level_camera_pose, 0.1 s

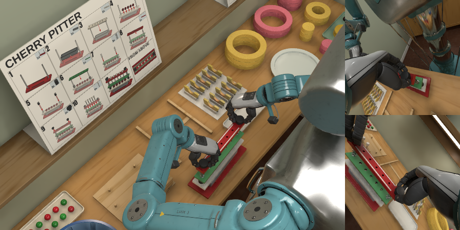R 218 1203 837, 0 100 0, -91 0 40, 21, tips 13 28 124, 25 63 125, 6 65 125. L 94 1203 676, 1 100 0, -98 1 -19, 22, tips 16 -27 124, 24 -64 126, 6 -64 125. Base. Camera 1383, 0 82 58, 100 0 0
R554801459500600500409500540021t500500500i500500500m500500500 L524801419501600500402501481022t500500500i500500500m500500500 B500500500

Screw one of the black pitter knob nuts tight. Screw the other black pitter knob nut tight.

R554801459500600500412500548007t509516496i498491497m500493497 L523801419501600500401501490007t497485496i499509497m500506498
